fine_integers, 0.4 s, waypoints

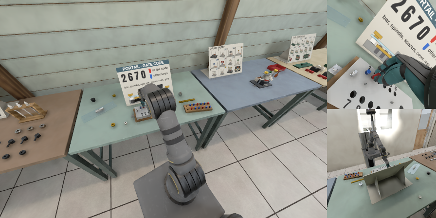R 614 -49 69, -3 6 -100, 96 -29 -5, 5, tips 13 30 105, 20 47 106, 6 47 106. Base. Camera 9 119 688, 59 -33 -74, -49 -87 0
61409,-4908,6921,-24728,-18319,-136,471,1325,2965,10485,2023,4739,10603,576,4652,10581,0,0,0

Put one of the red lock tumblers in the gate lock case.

61333,-4921,5062,-24538,-18167,-201,0,1353,3762,10316,1931,4348,10482,540,4236,10399,0,0,0
